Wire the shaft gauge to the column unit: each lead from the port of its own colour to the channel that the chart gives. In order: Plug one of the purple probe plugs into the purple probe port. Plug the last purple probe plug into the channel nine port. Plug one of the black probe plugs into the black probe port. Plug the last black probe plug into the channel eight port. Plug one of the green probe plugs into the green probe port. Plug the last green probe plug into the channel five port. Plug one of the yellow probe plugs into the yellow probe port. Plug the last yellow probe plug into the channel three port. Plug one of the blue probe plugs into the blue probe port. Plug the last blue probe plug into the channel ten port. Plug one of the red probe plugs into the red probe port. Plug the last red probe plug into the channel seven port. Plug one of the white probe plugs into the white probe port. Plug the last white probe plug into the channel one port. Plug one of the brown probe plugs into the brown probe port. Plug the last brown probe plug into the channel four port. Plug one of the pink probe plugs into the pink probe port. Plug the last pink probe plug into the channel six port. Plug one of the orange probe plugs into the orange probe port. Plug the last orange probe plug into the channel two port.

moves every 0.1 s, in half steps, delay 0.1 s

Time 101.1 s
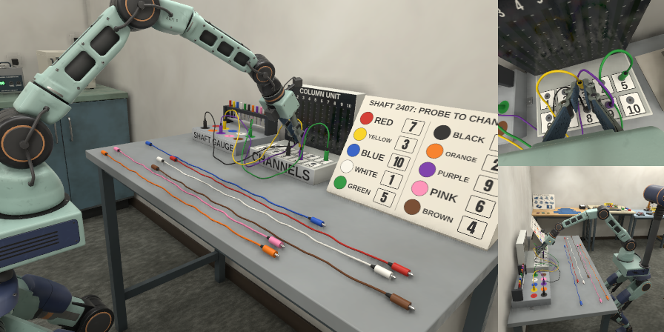C519 R542579538548577542566500425013e438492469

R502510502
R500512500
R500514500
R500518500
R498526500498500502500
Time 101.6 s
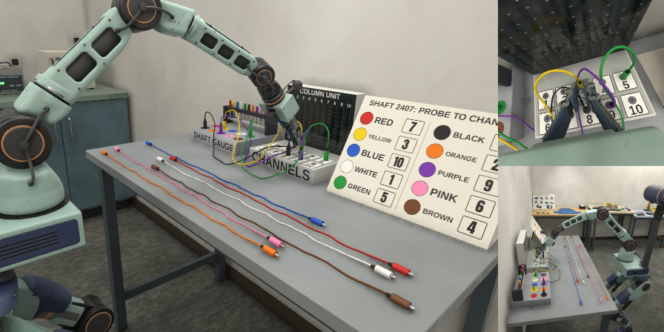C519 R542581539548577542566500425013e438493470

R498536498
R498542498
R496542496496500506500
R496536496
hold
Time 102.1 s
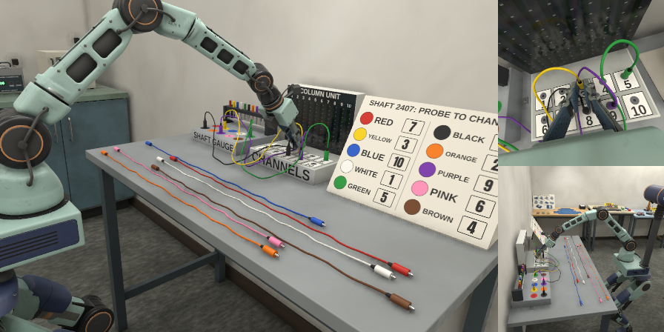C519 R542584539550576543566500425012e439494470

hold
R496536498
R496538498
hold
hold
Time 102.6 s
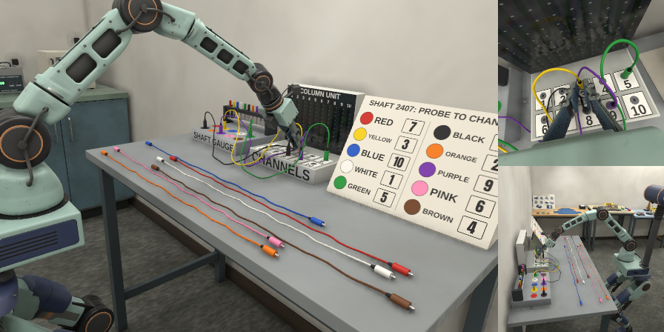C519 R542584539550576543566499425012e439494470

hold
hold
hold
hold
hold
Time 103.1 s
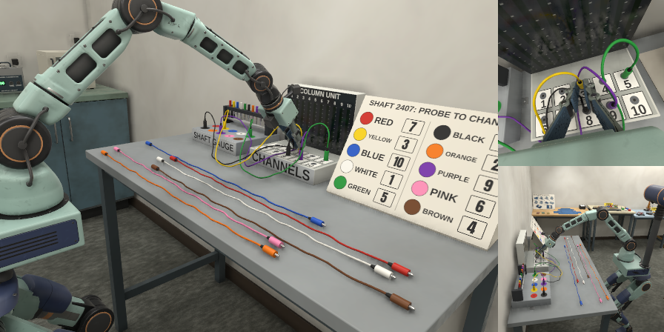C519 R542584539550575543566499425012e439494470

hold
hold
R496536498
R498524498
R498512500498500506500
R500504500
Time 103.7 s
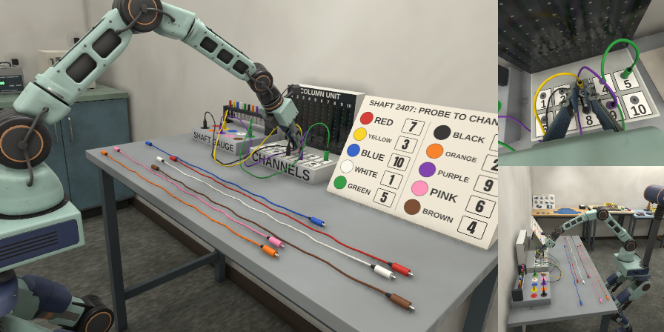C519 R542584539549576542566500425012e439494470

R500498500
hold
R500498500500500500511
hold
hold
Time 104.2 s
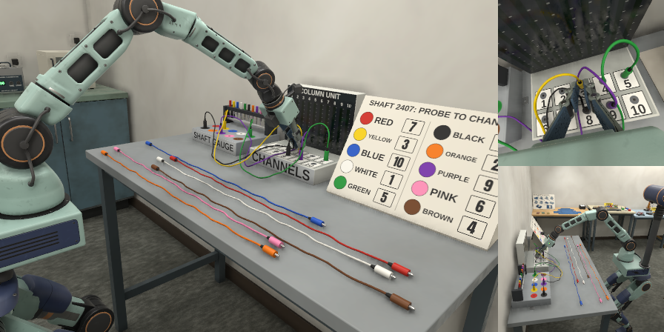C519 R542584539548577542566500425013e439494470

hold
R498498498
R491482493
R481462486
R462436477500500502500
